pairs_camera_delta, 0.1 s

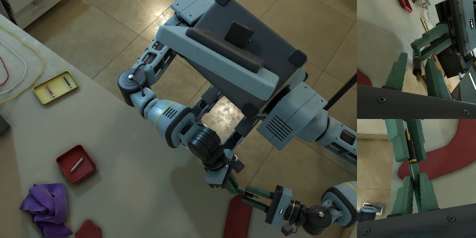R 170 213 1047, 48 70 54, -40 71 -57, 12. L 214 233 1042, -91 -31 26, 22 -92 -31, 29. Base. Camera 1142, 8 -44 -89

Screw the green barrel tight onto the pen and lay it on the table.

R: position x=+0 y=+0 z=+0 grip=-12 | L: position x=+0 y=+0 z=+0 rotation rx=+17.4 ry=+6.0 rz=-5.0 | base forward=+0 left=+0 turn_left=+0.0
